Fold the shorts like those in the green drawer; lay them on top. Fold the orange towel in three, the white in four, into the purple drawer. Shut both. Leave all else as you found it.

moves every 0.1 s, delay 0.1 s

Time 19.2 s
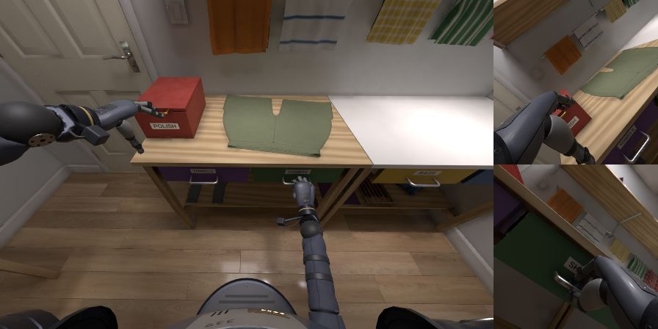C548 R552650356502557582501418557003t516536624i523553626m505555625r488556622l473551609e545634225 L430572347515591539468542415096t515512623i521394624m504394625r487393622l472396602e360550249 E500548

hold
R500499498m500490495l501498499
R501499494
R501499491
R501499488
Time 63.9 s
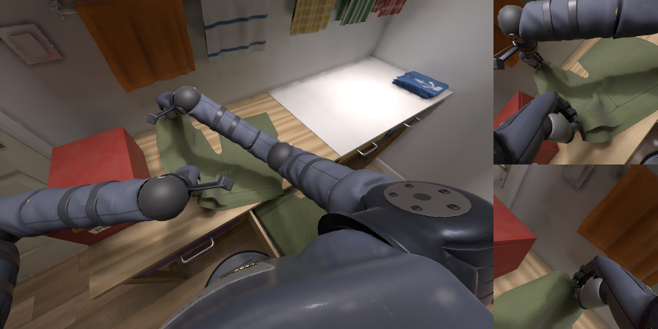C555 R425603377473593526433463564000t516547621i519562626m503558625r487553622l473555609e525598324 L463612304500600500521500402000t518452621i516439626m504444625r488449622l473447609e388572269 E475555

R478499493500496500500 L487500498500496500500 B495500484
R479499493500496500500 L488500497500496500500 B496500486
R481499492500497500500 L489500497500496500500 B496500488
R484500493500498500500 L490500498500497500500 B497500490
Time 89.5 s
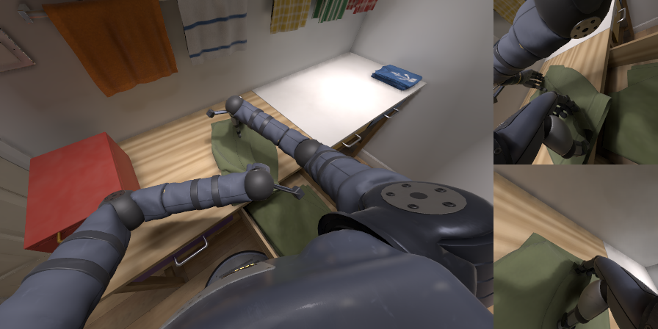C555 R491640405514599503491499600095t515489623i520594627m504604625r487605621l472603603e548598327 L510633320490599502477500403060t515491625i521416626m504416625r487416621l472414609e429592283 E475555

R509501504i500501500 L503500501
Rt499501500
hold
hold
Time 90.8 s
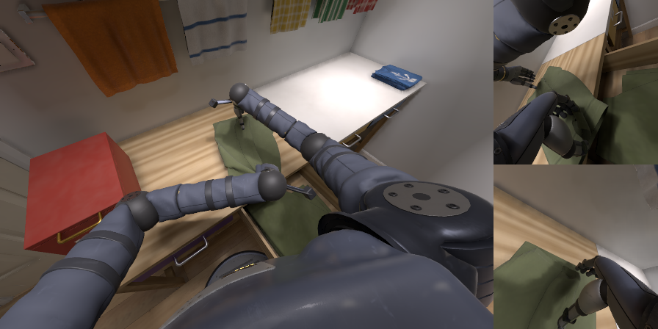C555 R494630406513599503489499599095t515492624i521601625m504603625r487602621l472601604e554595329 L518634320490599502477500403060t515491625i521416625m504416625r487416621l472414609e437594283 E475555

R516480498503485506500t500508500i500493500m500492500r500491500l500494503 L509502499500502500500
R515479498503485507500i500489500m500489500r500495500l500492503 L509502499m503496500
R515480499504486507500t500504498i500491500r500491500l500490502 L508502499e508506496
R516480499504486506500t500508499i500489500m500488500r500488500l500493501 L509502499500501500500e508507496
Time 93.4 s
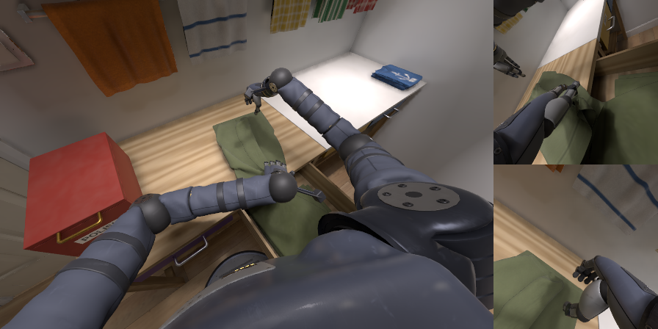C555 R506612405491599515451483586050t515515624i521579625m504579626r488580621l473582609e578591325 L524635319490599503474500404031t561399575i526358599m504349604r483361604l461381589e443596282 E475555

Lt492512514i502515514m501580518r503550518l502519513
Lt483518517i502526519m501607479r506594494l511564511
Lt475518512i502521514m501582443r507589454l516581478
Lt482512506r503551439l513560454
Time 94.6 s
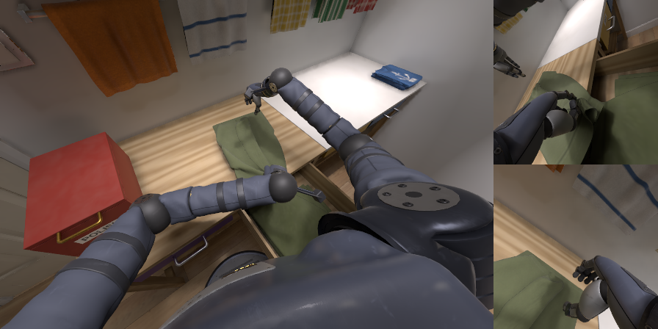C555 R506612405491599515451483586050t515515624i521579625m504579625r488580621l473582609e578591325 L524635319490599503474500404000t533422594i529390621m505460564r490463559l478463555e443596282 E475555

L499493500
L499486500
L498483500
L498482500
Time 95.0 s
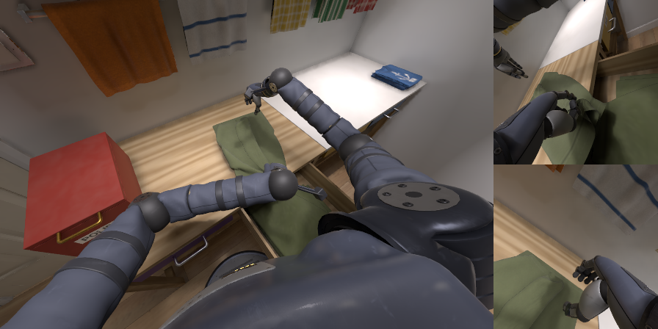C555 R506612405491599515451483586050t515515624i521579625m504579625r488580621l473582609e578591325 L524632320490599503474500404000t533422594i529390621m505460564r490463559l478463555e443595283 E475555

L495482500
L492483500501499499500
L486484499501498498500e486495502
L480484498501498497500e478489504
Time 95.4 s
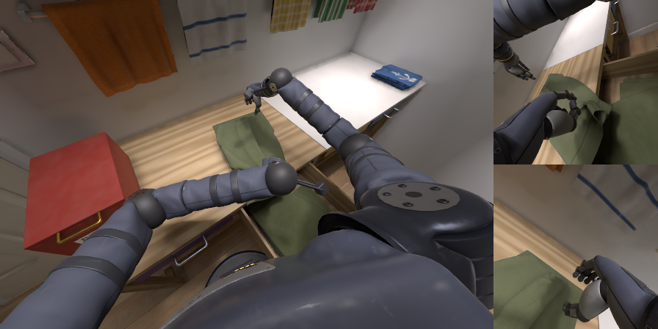C555 R506612405491599515451483586050t515515624i521579625m504579625r488580621l473582609e578591325 L522624320491600503474501403000t533422594i529390621m505460564r490463559l478463555e441593284 E475555

L476483497502498497500e471485504
L473483496502497496500e467481504
L472484496502497496500e466479503
L471484496502497496500e466479501
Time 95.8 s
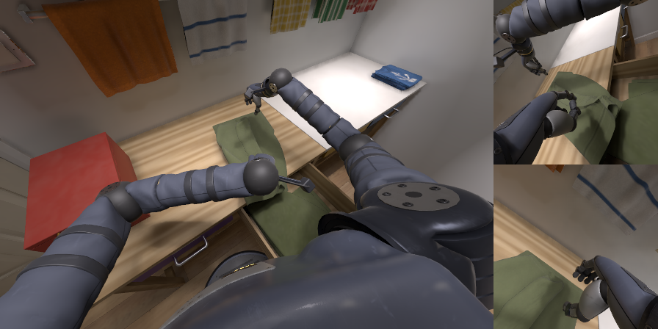C555 R506612405491599515451483586050t515515624i521579625m504579625r488580621l473582609e578591325 L511617318496600506478505403000t533422594i529390621m505460564r490463559l478463555e430587285 E475555

L472484496502497496500e467480498
L474485496501498496500e472485495
L484491498501499498500
L494497499
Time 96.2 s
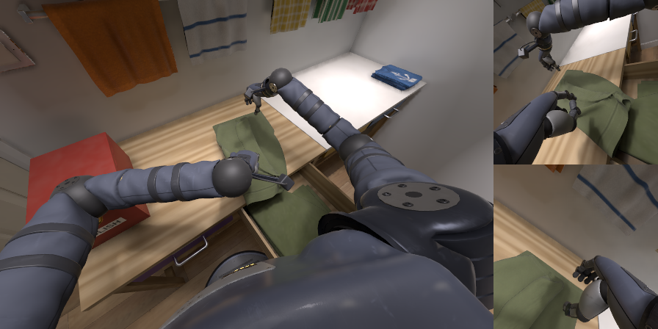C555 R506612405491599515451483586050t515515624i521579625m504579626r488580621l473582609e578591325 L500611317502600508482509402000t533422594i529390621m505460564r490463559l478463555e416579285 E475555

R501500500
hold
B499500499
B491500494
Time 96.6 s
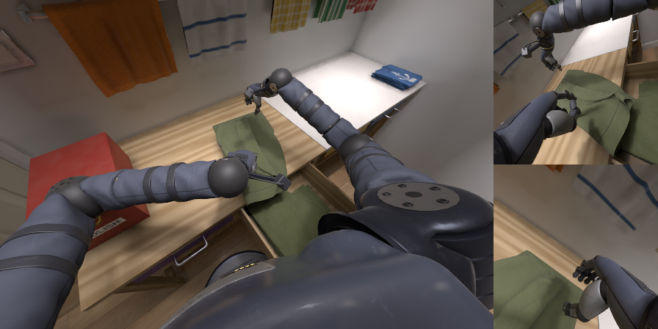C555 R506612405491599515451483586050t515515624i521579625m504579626r488580621l473582609e578591324 L500611317502600509482509402000t533422594i529390621m505460564r490463559l478463555e414579284 E475555

B477500486
B461501477
R504495495 B450501469
R505495494 B445502467
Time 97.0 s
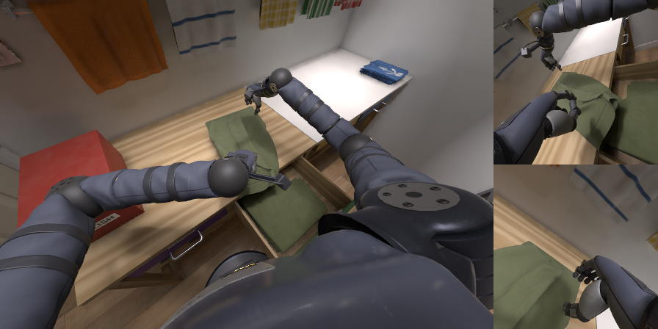C555 R506613404492599514451484586050t515515624i521580625m504579626r488580621l473582609e577591326 L500611316502600508482508402000t533422594i529390621m505460564r490463559l478463555e413579284 E475555

B447502469
B456501475
B470501484
R496503503 B486500492
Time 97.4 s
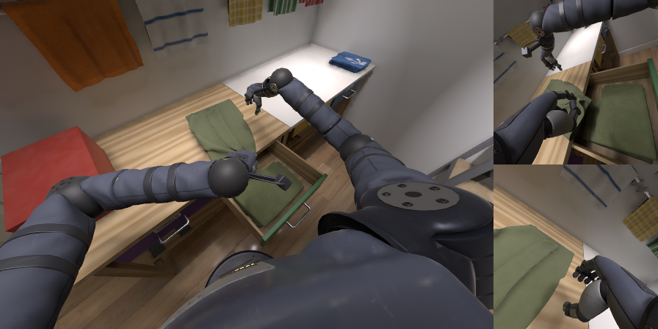C555 R506612405491598515451482585050t515515624i521580625m504579626r488580621l473582609e577591327 L499611317501600509482509402000t533422594i529390621m505460564r490463559l478463555e413579286 E475555

B497500495
R497502503 L498501503 B501500490
B501500480
R502499499 B500500469
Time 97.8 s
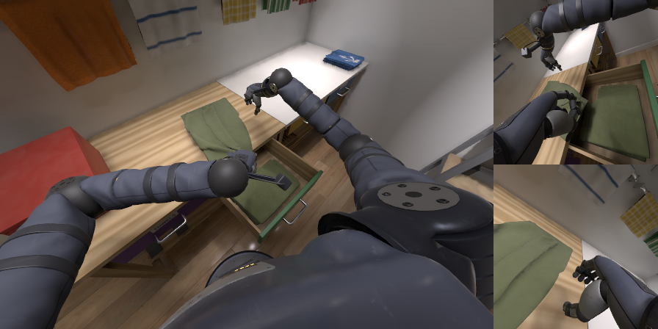C555 R506613405491599515451483586050t515515624i521580625m504579626r488580621l473582609e579591324 L500611317502600509482509402000t533422594i529390621m505460564r490463559l478463555e415579284 E475555

L503499498 B500500461
R503500499 B500500454
B500500447
B500500440
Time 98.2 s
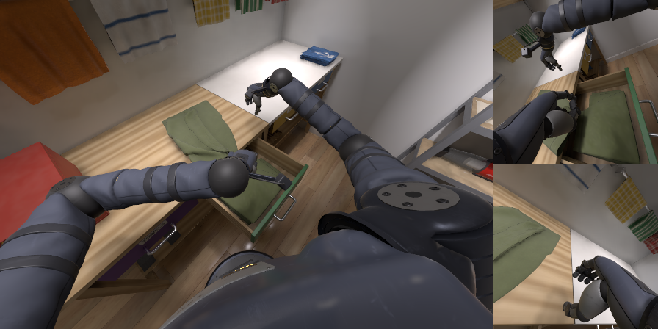C555 R506612405491599515451483586050t515515624i521580625m504579626r488580621l473582609e577591326 L500611317501600509482509402000t533422594i529390621m505460564r490463559l478463555e413579283 E475555

R501499500 B500500434
B500500429
L501500500 B500500425
B500500421
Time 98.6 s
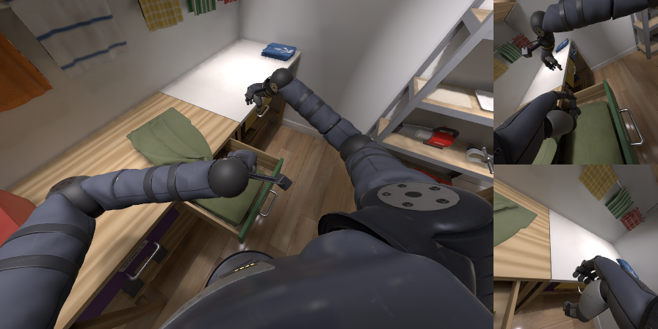C555 R507612405491599515451483586050t515515624i521580625m504579626r488580621l473582609e576591326 L500611317501600509482509402000t533422594i529390621m505460564r490463559l478463555e413579282 E475555

B500500419
B500500417
R501499499 B500500416
R501500499500501500500 B500500416
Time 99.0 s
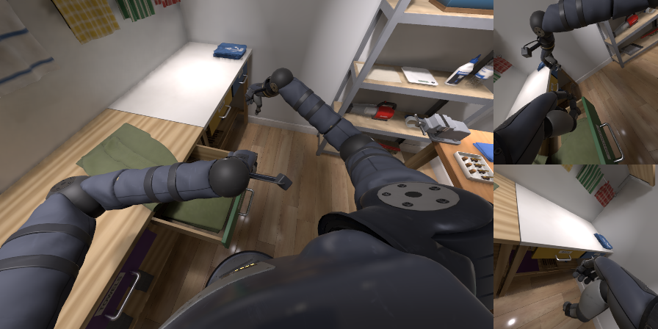C555 R507612405491599515451483586050t515515624i521580625m504579626r488580621l473582609e576591327 L500611317501600509482509402000t533422594i529390621m505460564r490463559l478463555e413579281 E475555

B500500417
B500500419
R499499500 B500500423
B500500427
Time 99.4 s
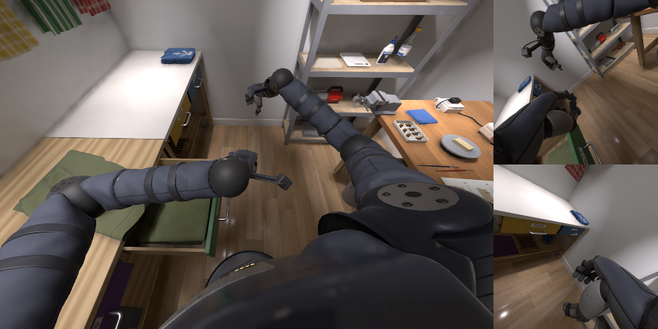C555 R507613405491599515452483586050t515515624i521580625m504579626r488580621l473582609e576591326 L500611317501600509482509402000t533422594i529390621m505460564r490463559l478463555e413579282 E475555

B500500432
B500500438
B500500444
R499500499 B500500451
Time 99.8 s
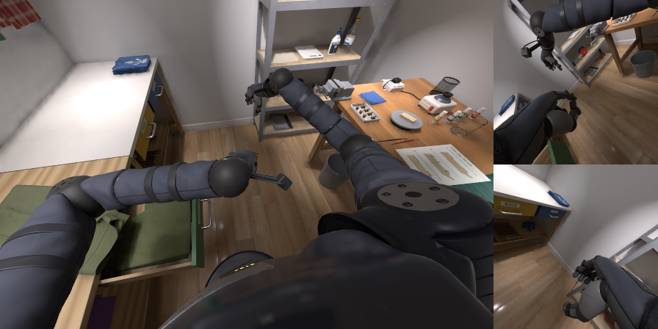C555 R507612405491599515452483586050t515515624i521580625m504579626r488580621l473582609e577591326 L500611317501600509482509402000t533422594i529390621m505460564r490463559l478463555e413579283 E475555

B500500459
R498500500 B500500468
R498499500 B500500476
B500500484
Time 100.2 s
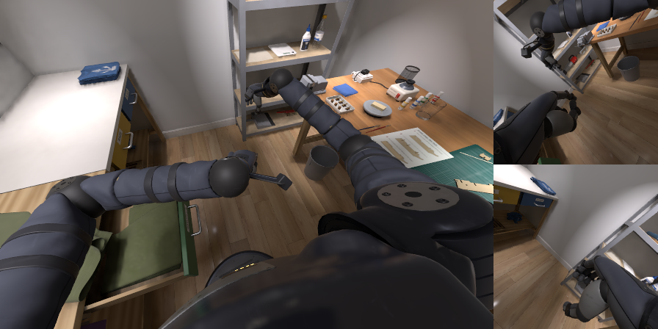C555 R506612405491599515452483586050t515515624i521580625m504579626r488580621l473582609e578591325 L500611317501600509482509402000t533422594i529390621m505460564r490463559l478463555e414579284 E475555

R498499499500499500500 L498499500
B507500499
R499500500 B521500501
B537500500
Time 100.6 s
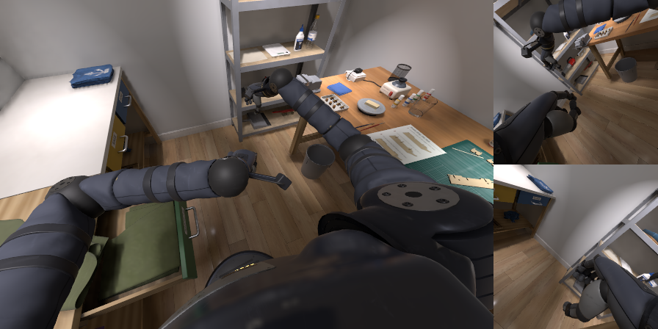C555 R506612405491598515451482585050t515515624i521580625m504579626r488580621l473582609e578591325 L499610318501600509482509402000t533422594i529390621m505460564r490463559l478463555e414579285 E475555

B549500500
B556500500
B557500500
B552500500
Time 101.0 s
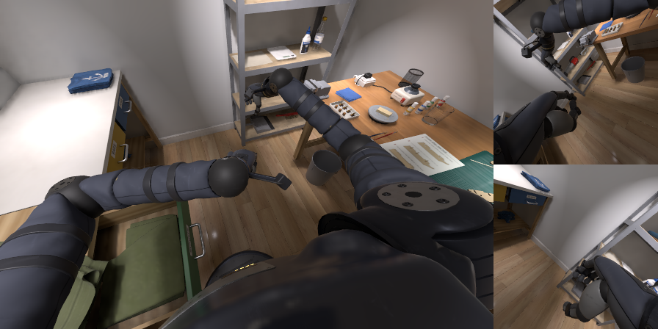C555 R506613405491599515451483586050t515515624i521580625m504579626r488580621l473582609e580591321 L500611317501600509482509402000t533422594i529390621m505460564r490463559l478463555e416579281 E475555

B542500500
B529500500
B513500500
L502499496 B503500503
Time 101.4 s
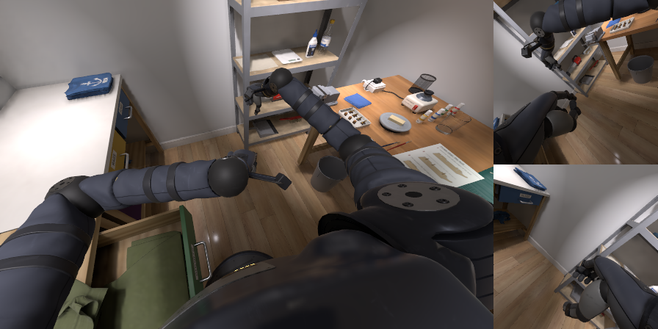C555 R506613405491599514451483586050t515515624i521580625m504579626r488580621l473582609e579591323 L500611317502600508482509402000t533422594i529390621m505460564r490463559l478463555e415579282 E475555

B499500511
L500499498500500500500 B499500521
R497501501 B500500531
B501500538
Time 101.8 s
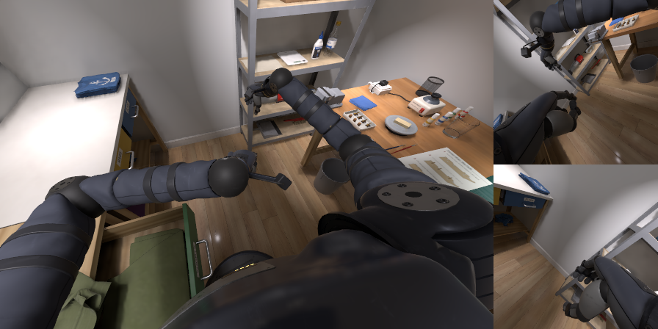C555 R506612405491598515451483586050t515515624i521580625m504579626r488580621l473582609e579591324 L499611317501600509482509402000t533422594i529390621m505460564r490463559l478463555e415579286 E475555

B501500546
B501500553
R499499499 L499499498 B501500560
B501500565
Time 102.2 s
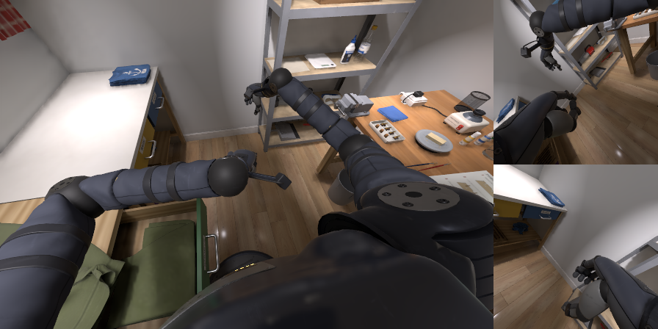C555 R506612405491599515451483586050t515515624i521580625m504579626r488580621l473582609e580591323 L499611317501600508482509402000t533422594i529390621m505460564r490463559l478463555e415579286 E475555

B501500571
L500500500500499500500 B501500575
L500500499 B501500579
R499499499 B501500581
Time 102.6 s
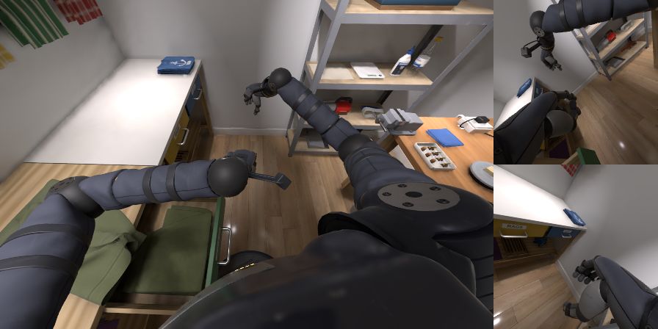C555 R505612405491599515451483586050t515515624i521580625m504579626r488580621l473582609e581591322 L499611317501600508483508402000t533422594i529390621m505460564r490463559l478463555e416579287 E475555

B501500583
B502500584
B502500584
B501500583
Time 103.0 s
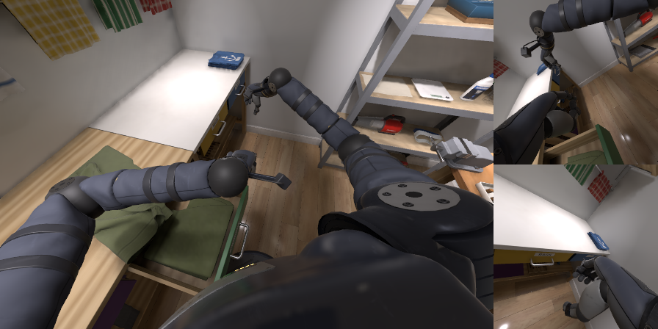C555 R505612405491599515451483586050t515515624i521580625m504579626r488580621l473582609e581591322 L499611317501600508483509402000t533422594i529390621m505460564r490463559l478463555e416579287 E475555

B501500580
B501500577
B501500572
B501500567
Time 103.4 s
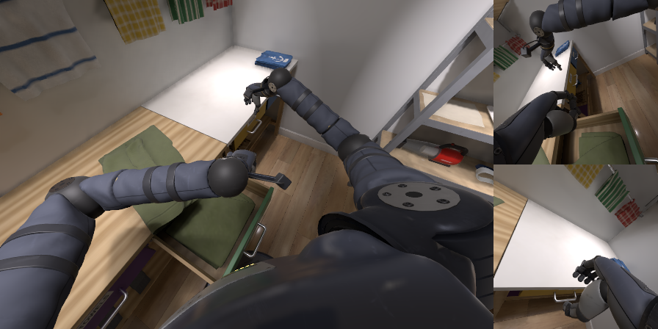C555 R505612405491599515451483586050t515515624i521580625m504579626r488580621l473582609e581591323 L499611317502600508483509402000t533422594i529390621m505460564r490463559l478463555e416579287 E475555

R501500500 B501500562
B501500556
B501500548
R501500499 B501500540
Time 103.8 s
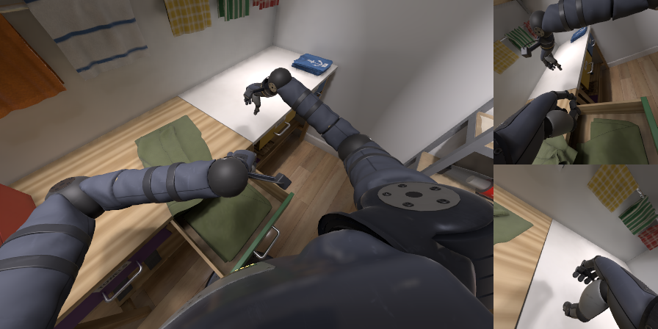C555 R505612405491599515451483586050t515515624i521580625m504579626r488580621l473582609e580591323 L499611317502600508483509402000t533422594i529390621m505460564r490463559l478463555e416579286 E475555

R502500500 L501500500 B500500532
B500500523
B500500514
R502499500 L501500500500501500500
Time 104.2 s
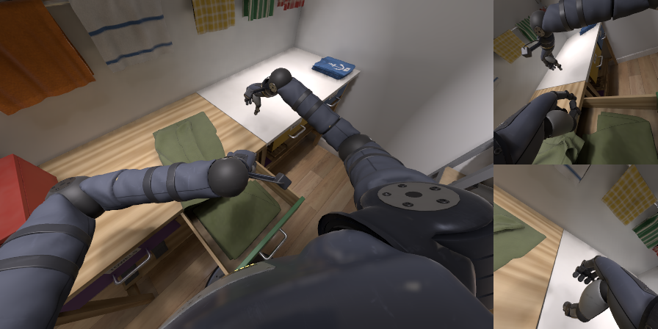C555 R506612405491599515451483586050t515515624i521580625m504579626r488580621l473582609e579591324 L500611317502600508483509402000t533422594i529390621m505460564r490463559l478463555e415579285 E475555

hold
hold
R500500499
hold
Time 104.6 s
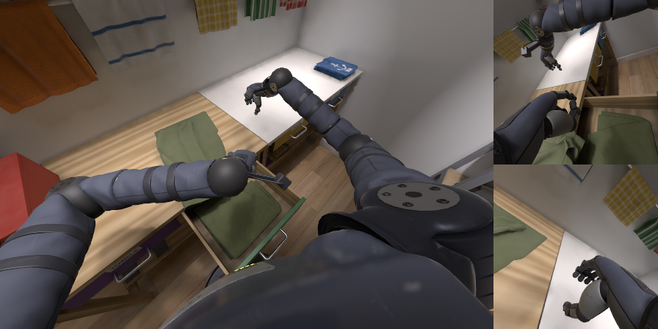C555 R506612405491599515451483586050t515515624i521580625m504579626r488580621l473582609e578591325 L500611317502600508482508402000t533422594i529390621m505460564r490463559l478463555e414579284 E475555

hold
hold
E509499
E532496
E563493
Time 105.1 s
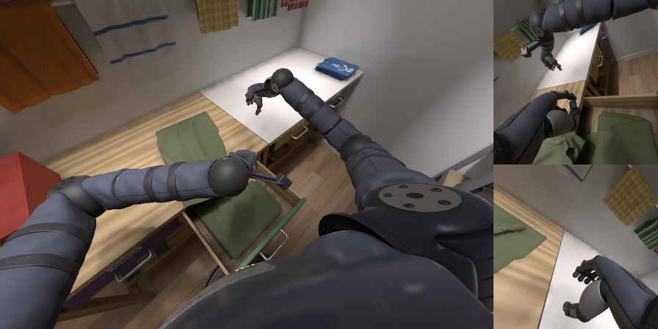C555 R509612405491599515453483586050t515515624i521580625m504579626r488580621l473582609e580591323 L501611317502600508480509402000t533422594i529390621m505460564r490463559l478463555e415579286 E476555

E585490
E588490
E567492
hold
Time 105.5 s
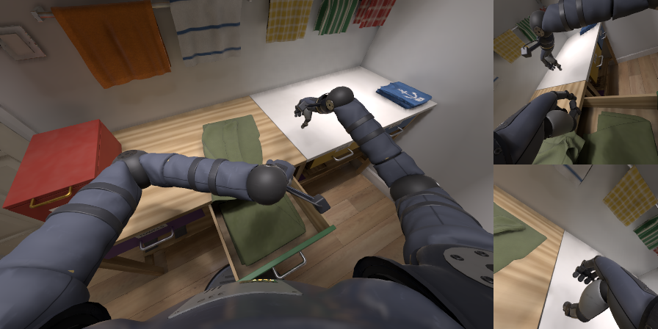C553 R564613391497599517483483597050t515515624i521580625m504579626r488580621l473582609e605592291 L528612311504600507450509414000t533422594i529390621m505460564r490463559l478463555e437580309 E495553

hold
hold
hold
hold
hold
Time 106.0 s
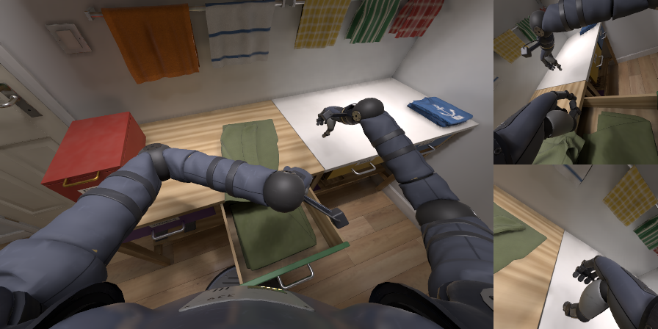C552 R579613385498599517492483598050t515515624i521580625m504579626r488580621l473582609e610592281 L536612308505600507442509419000t533422594i529390621m505460564r490463559l478463555e444580314 E500552

R499500500t500501500i500499500m500499500r500499500 L498500501
R493501502500499499500t500504500i500498500r500498500l500498500 L487503510501501499500
R487502503500497499500t500508499i500496500m500497499r500497500l500497500 L476505520
R483503504500496498500t500502500i500499500m500499500 L469506525501502499500
R482503505501496498500t500506500i500496500m500497500r500497500l500497500 L468506525502502498500
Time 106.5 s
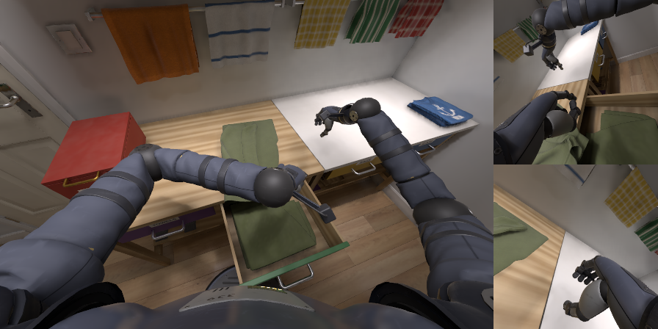C552 R576614385499599517490483598045t515518624i521578625m504578625r488579622l473581609e608593282 L530613312506600508442510419000t533422594i529390621m505460564r490463559l478463555e437580314 E500552

R484503505501497498500t500500501i500499500m500500501 L469507525502502498500
R485503504501497499500t500506500i500496500m500498500r500497500l500497500 L470507524502502499500e458495491
R485503504500496499500t500501500i500499500 L470506525502502499500e461494489
R484502504500496498500t500499500i500498500m500496500r500497500l500497500 L470506525502502498500e462494487
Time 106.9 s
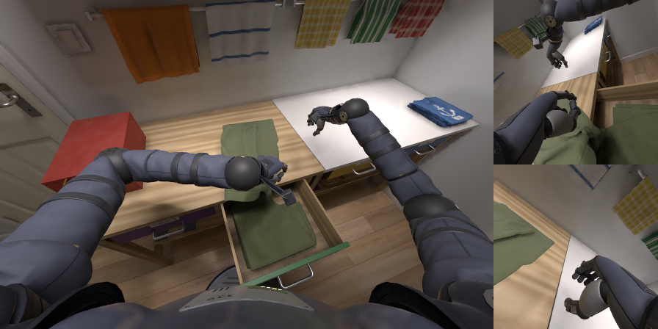C552 R570615387500598518485482597040t515521624i521575625m504576626r488576622l473578609e605594285 L519615322508599510440513421000t533422594i529390621m505460564r490463559l478463555e419580311 E500552

R484502504501497498500t500498500m500497500 L470507525501502498500
R484503504501497498500t499500500i500497500m500497500r500497500l500497500 L469507525501502499500
R484503505501496498500t500504500i500498500m500500499 L470506525502502499500
R484503505500496499500t500502500i500497500m500497500r500498500l500498500 L470506525502502498500
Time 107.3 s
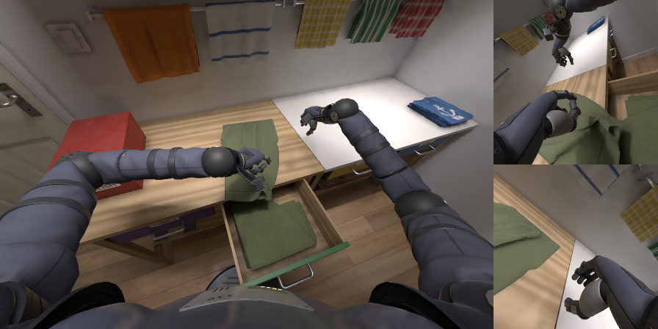C552 R563616389502598519479482596036t515521624i521573625m504573625r488573622l473575609e602594288 L505618334510599512437516424000t533422594i529390621m505460564r490463559l478463555e403577305 E500552

R484503504500497499500t501504500m500498500 L470507525502501498500
R484503504501497498500t501509498i500495499m500496499r500498500l500497500 L469507525502501499500
R484503504501496498500t500501500i500499500m500499500 L470506524502502499500
R485503504500496498500t500506499i500497500m500498500r500497500l499497500 L470506525502502498500e482489488
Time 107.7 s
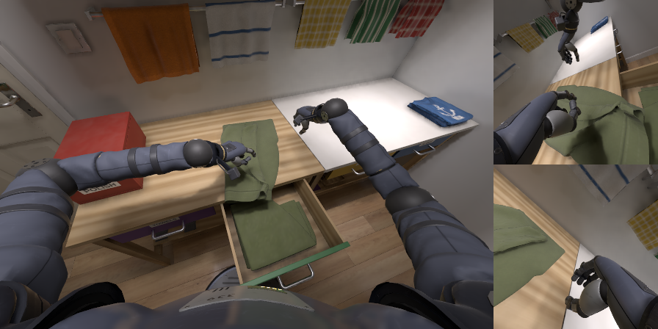C552 R556618391504598519474482595028t515526624i521569625m504570625r488570621l473573609e598595291 L492621345513598515436519426000t533422594i529390621m505460564r490463559l478463555e392575298 E500552

R485503504500497499500t499497501i500499501m500498501 L470506525502502498500
R484502504501497499500t500503500i500498500m500499500r500497500l500498500 L469506525
R485502504501496498500t500498501m500497500 L469506525501502499500
R484503505501496498500t500504499i500497499m500498499r500497500l500497500 L471507524502502499500
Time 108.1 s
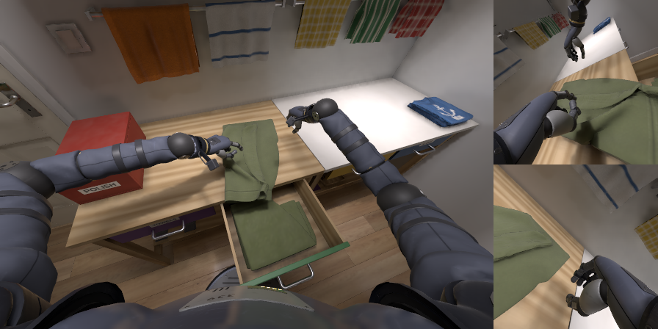C552 R550619393504598520469483593024t515529624i521567625m504568625r488568621l472570609e594595294 L481624354515597516434522428000t533422594i529390621m505460564r490463559l478463555e385571293 E500552

R482504505500496498500t499500500i500498500m500497500r500498500 L473507524502502498500
R479505505500496498500t500505499i500498500m500499500r500497500l500497500 L476508524502501498500
R476506505501495498500t500500501m500498501 L482509523503501498500
R471508505501494498500t501505499i500498500m500499500r500497500l500497500 L488511521503501498500
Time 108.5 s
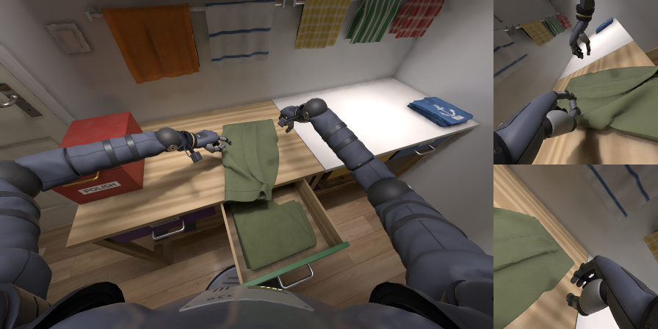C552 R542621396506598521462483591019t515531624i520564625m504565625r488564621l472567609e589595297 L468627366518597518433526431000t533422594i529390621m505460564r490463559l478463555e383568292 E500552

R468509506501493498500t501514496i500492498m500496499 L494511520503500498500e508498509
R466510507501493497500t500502501i501496501m500495500r500497500l500497500 L497512520503500497500e510501510
R465510507501493497500t500497501i500501500m500499500 L498512520503500497500
R464510506501493498500t500503499i500498499m500498499r500497500l500496500 L497513520503500497500
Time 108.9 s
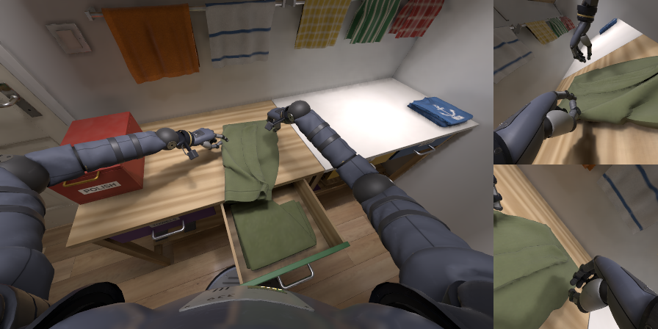C552 R529625398508597523453484587005t516540622i521559624m504562625r488561621l472564609e580595301 L465632376522595522433531432000t533422594i529390621m505460564r490463559l478463555e385568295 E500552

R464510506501492498500t500499500i500499500m500499500l500497500 L497513519503500498500
R465510506501492497500t500509497i500494499m500497499r500497500l500496500 L497513519503500498500
R465510506501493497500t499497502i500501501m500499501l500498500 L498512520503500497500
R465510506501493498500t499500502i500497501m500496501r500495500l500495500 L498512519503500497500
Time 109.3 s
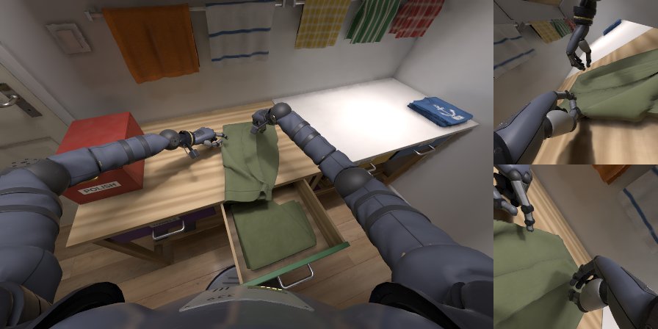C552 R515628401509597524444484581006t516538623i521559625m504560625r488559621l473560609e568594305 L464636383525593525434536433000t533422594i529390621m505460564r490463559l478463555e390575297 E500552

R468509506501493498500r500495500l500495500 L497512517503500498500
R473510504501494498500t500503500i500496500m500495500r500495500l500495500 L498512515503500498500
R480509503501496499500t500505500i500494500m500494500r500496500 L499511511
R488509501501498499500t501504499i500497499m500498499r500498500 L500510506
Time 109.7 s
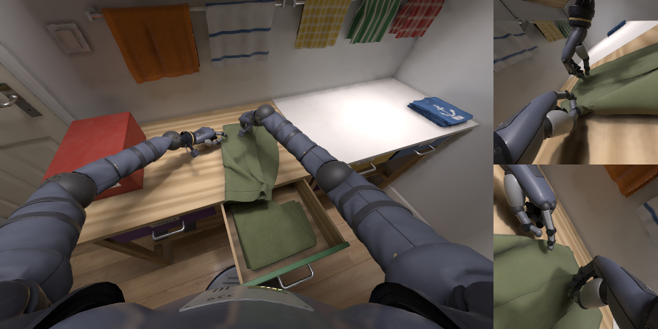C552 R500633404510596527435486575002t515539625i521555626m504556626r488553622l473554609e556591308 L463642392529591529436541435000t533422594i529390621m505460564r490463559l478463555e397587296 E500552

R494508501t502514495i500492497m500496498 L500508503501500500500
R497509500t503527487i499484492m500492496 L500509500
R499509499t504531485i499484492m501491496 L500509500
R499509499t503521491i498489494m501495498 L500508500
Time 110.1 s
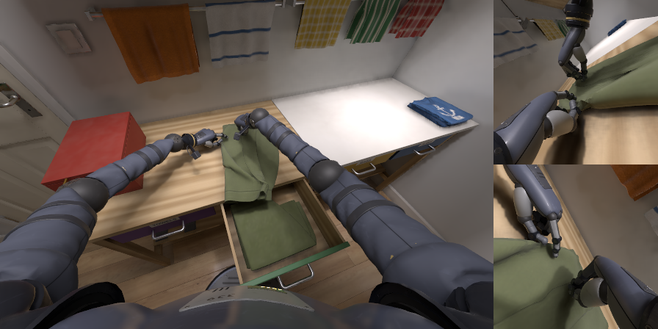C552 R496637405510596528433486573000t514544623i522551626m504551624r488551622l473553609e552590308 L463646394530591530436542436000t533422594i529390621m505460564r490463559l478463555e400591296 E500552

R499508500t502509496i499493497m500498499 L500508500
R499508500t502499500i503496499m499500500 L500507500
Rr500496500l500498500 L500505499
Rt502511495i498490496m500497498l500496500
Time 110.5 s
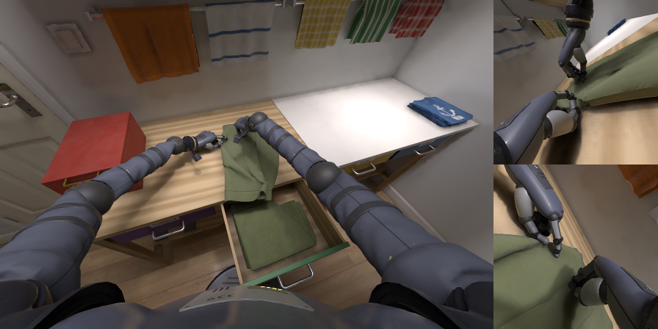C552 R496641405510596528433486573000t514547622i522553626m504551625r488551622l473553609e550591308 L463650394530591530436543436000t533422594i529390621m505460564r490463559l478463555e402594296 E500552

Rt504525487i498483492m501493496
R501501500t505532483i497479490m501491496 Li500502501
Rt506529484 Lt500500501
Rt505526485i495482491 L500502500
